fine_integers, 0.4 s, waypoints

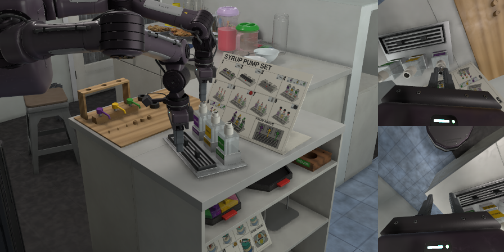R 490 -157 159, 0 0 -100, 4 100 0, 40. L 643 165 171, -3 1 -100, 6 100 1, 12. Base. Camera 280 -1323 783, 18 88 -43, 98 -21 -1
49039,-15668,15916,620,31396,-10,4042,64328,16512,17149,-995,-31143,-110,1173,0,0,0

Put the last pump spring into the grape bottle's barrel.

49037,-15682,15913,619,31396,-23,4042,64364,16567,16193,-1002,-31140,-111,0,8,8,0
